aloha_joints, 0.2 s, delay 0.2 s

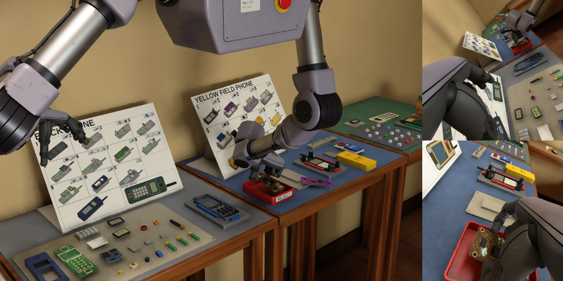R joints -25 -6 83 -51 -59 127, 245 -329 47, 26 0 -97, -13 -99 -3, 27, tips 15 18 109, 23 75 110, 5 45 64, -12 42 57, -28 39 52. L joints -18 53 125 90 -68 -58, 320 281 293, 0 -17 -98, -18 97 -17, 96, tips 15 12 123, 26 -105 124, 5 -106 125, -16 -106 122, -40 -102 103. Torso joints 736. Base. Camera -834 732 767, 73 -58 -36, -63 -78 -3
[-0.309, 0.929, 2.180, 1.563, -1.192, -1.016, 1.00, 0.015, 0.012, 0.123, 0.026, -0.105, 0.124, 0.005, -0.106, 0.125, -0.016, -0.106, 0.122, -0.040, -0.102, 0.103, -0.434, -0.106, 1.450, -0.892, -1.026, 2.225, 0.28, 0.015, 0.018, 0.109, 0.023, 0.075, 0.110, 0.005, 0.045, 0.064, -0.012, 0.042, 0.057, -0.028, 0.039, 0.052, 0.736, 0.000, 0.000, 0.000]

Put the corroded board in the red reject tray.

[-0.309, 0.929, 2.180, 1.564, -1.191, -1.016, 1.00, 0.015, 0.012, 0.123, 0.026, -0.105, 0.124, 0.005, -0.106, 0.125, -0.016, -0.106, 0.122, -0.040, -0.102, 0.103, -0.399, -0.094, 1.343, -0.911, -0.984, 2.292, 0.12, 0.016, 0.023, 0.108, 0.023, 0.071, 0.109, 0.005, 0.045, 0.064, -0.012, 0.042, 0.057, -0.027, 0.039, 0.052, 0.736, 0.000, 0.000, 0.000]
